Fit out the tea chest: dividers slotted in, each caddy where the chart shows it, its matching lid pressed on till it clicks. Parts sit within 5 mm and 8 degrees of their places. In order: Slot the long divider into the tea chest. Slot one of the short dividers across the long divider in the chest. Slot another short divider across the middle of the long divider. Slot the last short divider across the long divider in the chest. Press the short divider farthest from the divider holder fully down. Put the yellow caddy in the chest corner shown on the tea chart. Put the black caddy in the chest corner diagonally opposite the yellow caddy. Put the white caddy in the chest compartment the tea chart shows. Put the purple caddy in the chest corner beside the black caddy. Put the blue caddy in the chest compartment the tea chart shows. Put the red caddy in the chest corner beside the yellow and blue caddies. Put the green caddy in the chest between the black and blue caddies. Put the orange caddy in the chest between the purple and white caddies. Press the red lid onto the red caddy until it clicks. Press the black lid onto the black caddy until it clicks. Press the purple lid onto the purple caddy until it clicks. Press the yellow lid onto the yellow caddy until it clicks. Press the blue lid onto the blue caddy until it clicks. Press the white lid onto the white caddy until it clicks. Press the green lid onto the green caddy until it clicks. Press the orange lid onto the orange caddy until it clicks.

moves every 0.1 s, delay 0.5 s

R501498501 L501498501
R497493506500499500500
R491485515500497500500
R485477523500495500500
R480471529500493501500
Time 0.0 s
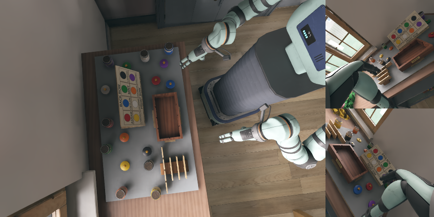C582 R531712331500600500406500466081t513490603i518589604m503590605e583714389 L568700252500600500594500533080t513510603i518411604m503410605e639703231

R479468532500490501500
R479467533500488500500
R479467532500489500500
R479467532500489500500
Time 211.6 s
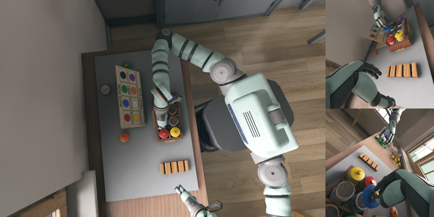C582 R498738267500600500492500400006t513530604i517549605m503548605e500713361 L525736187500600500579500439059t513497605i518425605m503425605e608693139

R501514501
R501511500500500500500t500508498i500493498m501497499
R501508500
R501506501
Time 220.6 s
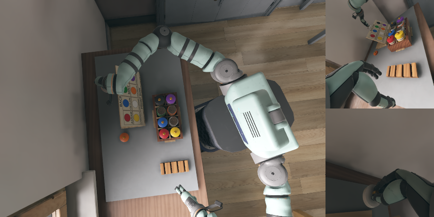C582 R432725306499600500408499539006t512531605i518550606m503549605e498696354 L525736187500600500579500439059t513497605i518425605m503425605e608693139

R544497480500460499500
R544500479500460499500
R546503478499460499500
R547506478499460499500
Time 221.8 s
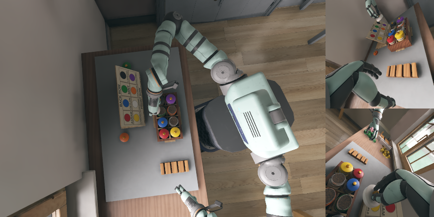C582 R492722279499600501483501401005t512531605i518550606m503549605e509698371 L525736187500600500579500439059t513497605i518425605m503425605e608693139

R505512499t501510496i499493497m501496498
Rt501508498i499494498m501497499
hold
Rt501509497i499495498
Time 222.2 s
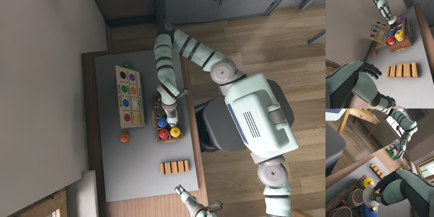C582 R511734270499600501517501402005t512531605i518550606m503549605e502707363 L525736187500600500579500439059t513497605i518425605m503425605e608693139

hold
hold
hold
R500499501
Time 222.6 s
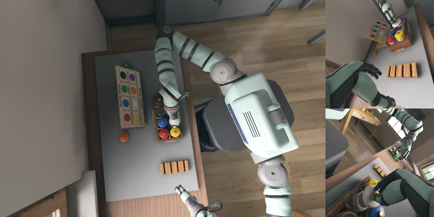C582 R512739269500600500519500402006t512530605i518549605m503549605e501711362 L525736187500600500579500439059t513497605i518425605m503425605e608693139

hold
hold
hold
R500505501
R500512501499500500500
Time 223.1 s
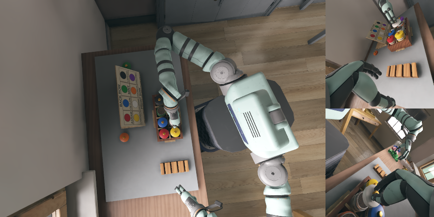C582 R512739269500600500519500402006t512531605i517550605m504549606e501711362 L525736187500600500579500439059t513497605i518425605m503425605e608693139

R500515501
R501514501
R501511500500500501500
R501508500
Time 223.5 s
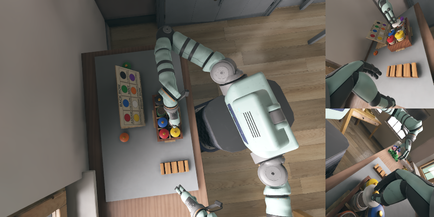C582 R512739269500600500518500402006t512531605i517550605m504549606e501711363 L525736187500600500579500439059t513497605i518425605m503425605e608693139

R501506501
R501505501
R501505501
R501506500
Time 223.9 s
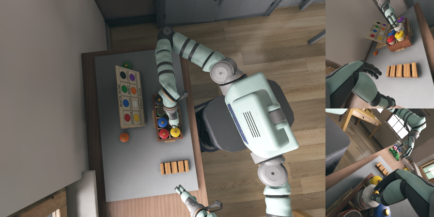C582 R512746269500600499518499402006t512531605i517550605m504549606e502715364 L525736187500600500579500439059t513497605i518425605m503425605e608693139

R500508500t500509497i500494498
R500509500t501512496i500494498
R500509500t501513496i500493498m500496498
hold
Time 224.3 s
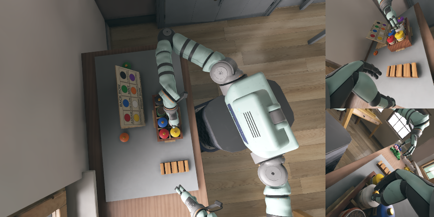C582 R512749269499600499519499402006t513531605i517550605m504549605e503717364 L525736187500600500579500439059t513497605i518425605m503425605e608693139

hold
hold
R500506500t501509497i500495498m500498499
R500504500t500503499i500498499m500499499
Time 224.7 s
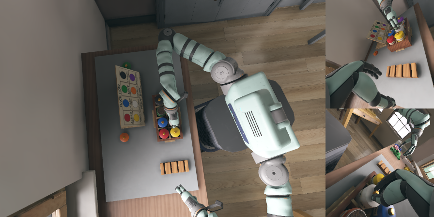C582 R512749270499600499518500402006t512531604i517550605m504549605e503718364 L525736187500600500579500439059t513497605i518425605m503425605e607693139

R500502500t500499500i500501500m500501500
R500500500t500499500i500502500m500501500
R501499501t500498500i500502500m500502500
R501497501t499497500i500503500m500503500
R500489502500500500500t499493500i500506500m500506500
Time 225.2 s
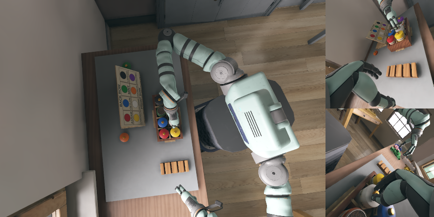C582 R512749269499600500518500402006t513530604i518549605m503548605e503718364 L525736187500600500579500439059t513497605i518425605m503425605e607693139

R498481506t500492500i500507500m500507500
R492480519500503500500t500494500i500504500
R485484534500507499500
R479489545500511499500
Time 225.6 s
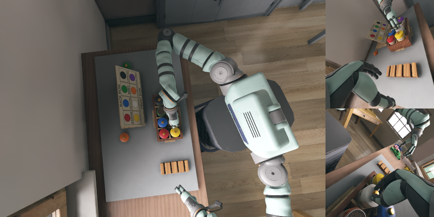C582 R512749269499600500518500402009t513529604i518552605m503550605e503718364 L525736187500600500579500439059t513497605i518425605m503425605e607693139

R475493551501515500500
R474497553501517500500
R474499552501518500500e558414503
R471500551501520501500e546431490
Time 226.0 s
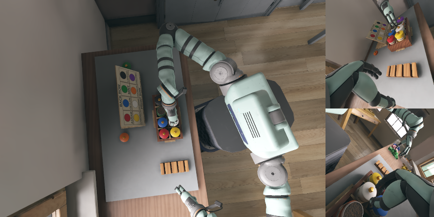C582 R509742275500600500515500401023t513522604i518558605m503557605e505712368 L525736187500600500579500439059t513497605i518425605m503425605e608693139

R469500552501523501500e533466495
R469503553501523501500e521491503
R468505553500523500500e513501506
R468506551500522500500e505505505
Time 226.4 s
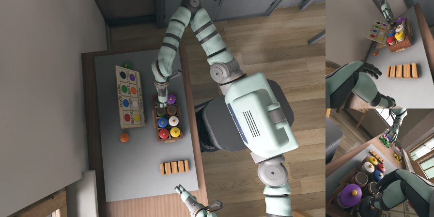C582 R497740297501600500492500400024t512521604i518557605m503558605e527689384 L525736187500600500579500439059t513497605i518425605m503425605e608693139

R467507548501522500500e498506503
R464508545502521500500
R462510542502519500500
R459513536501517500500
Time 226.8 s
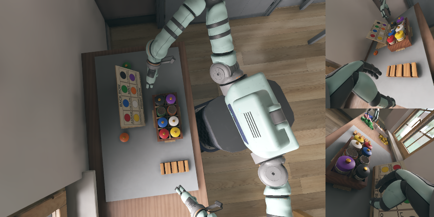C582 R483741319500600499459499409024t512521604i518557605m503558605e544670382 L525736187500600500579500439059t513497605i518425605m503425605e608693139

R458516528501514501500
R463520513501511501500
R472522499500508500500
R484521493500504500500
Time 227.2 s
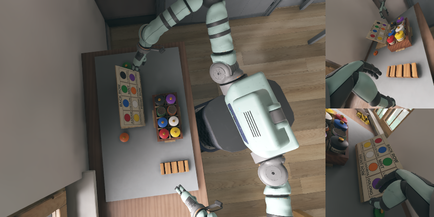C582 R467745341500600500431500427024t512521604i518557605m503558605e544672384 L525736187500600500579500439059t513497605i518425605m503425605e608693139

R495518492
R500509495501500501500
R502502498
hold
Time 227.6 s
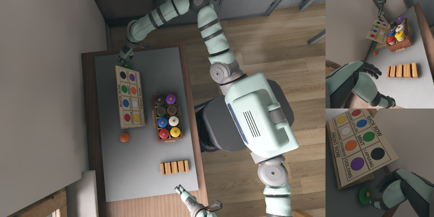C582 R449753350500600500418500443024t512521604i518557605m503558605e534682385 L524736187500600499579500439059t513497605i518425605m503425605e608693139

R501499499
R501500499
R500505501
R500511502
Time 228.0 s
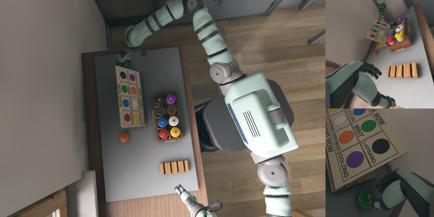C582 R446759348500600500417500445024t512521604i518557605m503558605e529689385 L525736187500600500579500439059t513497605i518425605m503425605e608693139

R500514501
R501513500
R501510500
R501506500
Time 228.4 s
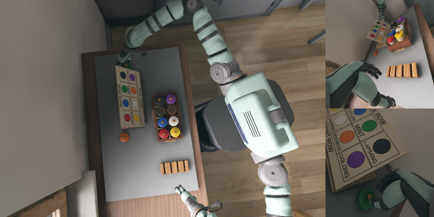C582 R446760348500600500417500444024t512521604i518557605m503558605e529689385 L525736187500600500579500439059t513497605i518425605m503425605e608693139

R502502500
hold
hold
hold
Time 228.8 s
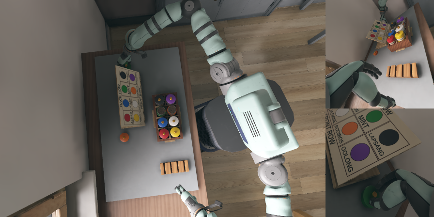C582 R446766348500600500417500444024t512521604i518557605m503558605e527693385 L525736187500600500579500439059t513497605i518425605m503425605e608693139

Rt500506500i500496500m500496500
hold
Ri500496500m500496500
Rt500505500i500496500m500496500
Rt500505500i500496500m500496500
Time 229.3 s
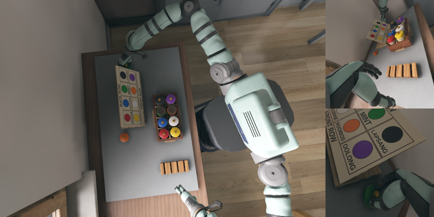C582 R446768348500600500417500444024t512521604i518557605m503558605e527694385 L525736187500600500579500439059t513497605i518425605m503425605e608693139

Rt500505500i500496500m500496500
Rt500505500i500499500m500495500
Rt500506500i500501500m500501500
R501499501t500506500m500501500
Rt500504498i500497499m500498499
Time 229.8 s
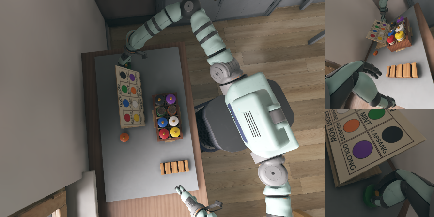C582 R446767348500600500417500444014t513526605i518553605m503553605e527694385 L525736187500600500579500439059t513497605i518425605m503425605e608693139

Rt500506497i500493498m501495498
Rt501509496i499490497m501493498
R502494501t501507497i499493498m500495498
R503485504i499495499m500496499
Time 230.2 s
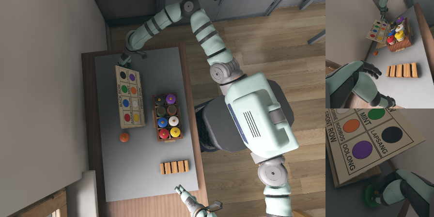C582 R446767348500600500417500444009t513530605i518552605m503550606e527694385 L525736187500600500579500439059t513497605i518425605m503425605e608693139

R508472507499498500500m500497499
R518462507499494500500
R529457500500490500500
R536457487500487500500t500509497i500494498
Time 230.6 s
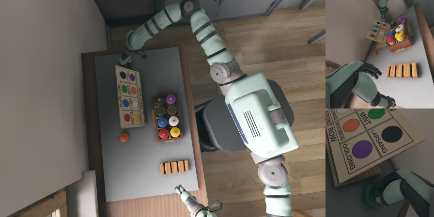C582 R446767348500600500417500444006t513531604i518550605m504550605e527694385 L525736187500600500579500439059t513497605i518425605m503425605e608693139

R539462474500485500500t500510497m500496499e525476498
R538469464500483500500t500511496i500493497m500496498e520487500
R536475457500481499500e512497502
R534480452500479499500t501511497i499494498e503502503
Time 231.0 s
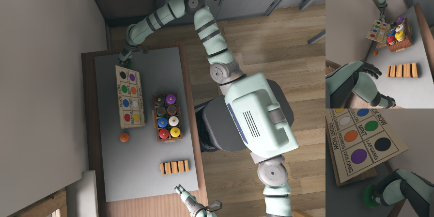C582 R449757351500600500419500441006t513531604i517550605m503549605e532685385 L524736187500600499579500439059t513497605i518425605m503425605e608693139

R532483449499479499500
R530486447499480499500
R529490446499480499500
R527492444499481500500
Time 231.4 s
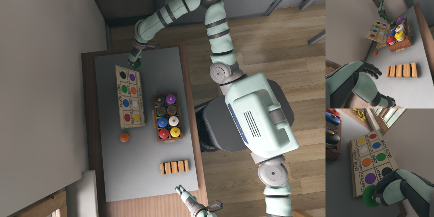C582 R465741341499600500434500425006t513531604i518550605m503549605e544672384 L525736187500600500579500439059t513497605i518425605m503425605e608693139

R525495444499483500500
R524498445499485500500
R521500450499489500500
R517503459499493500500t500507498i500495498m501497499
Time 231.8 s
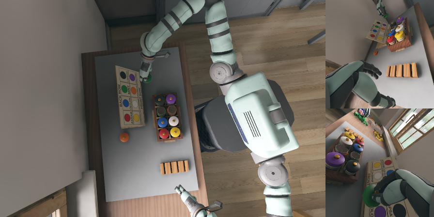C582 R479734319500600501460500408006t513531605i518550605m503549605e543673385 L525736187500600500579500439059t513497605i518425605m503425605e607693139

R512508472499495500500
R508513485
R504512495
hold
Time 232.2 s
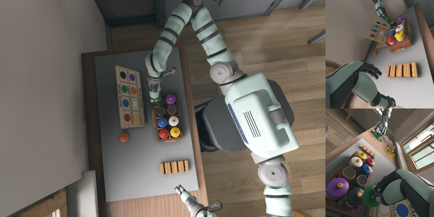C582 R491733295500600501485501401006t513532605i517550605m503549605e525689383 L525736187500600499579500439059t513497605i518425605m503425605e607693139

hold
hold
R501505503501500502500
R502512505502500504500
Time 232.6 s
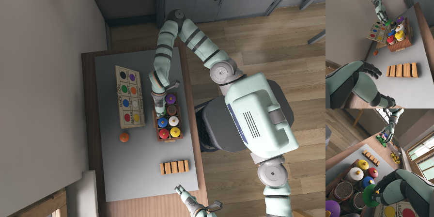C582 R496737281500600500493500400006t513531605i518550605m504550605e512701376 L525736187500600500579500439059t513497605i518425605m503425605e608693139

R502515504
R501514502
R501511501
R501508500
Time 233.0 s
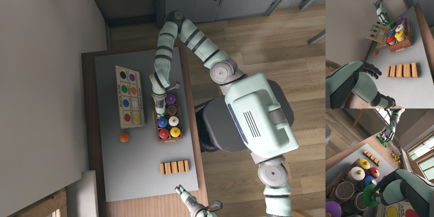C582 R496738281500600500493500400006t513531605i518550605m504550605e512702375 L525736187500600500579500439059t513497605i518425605m503425605e608693139

R501507500
R501506500
R501505500
R501505501
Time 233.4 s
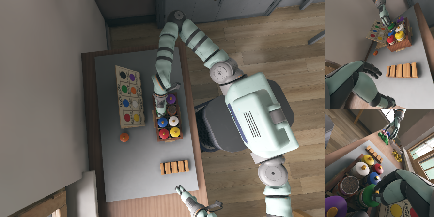C582 R496745283497600501493501400006t513531605i518550605m504550605e513704377 L525736187500600500579500439059t513497605i518425605m503425605e608693139

R500507501
R500509500t501510497m500496499
Rt501511496i499494498
hold
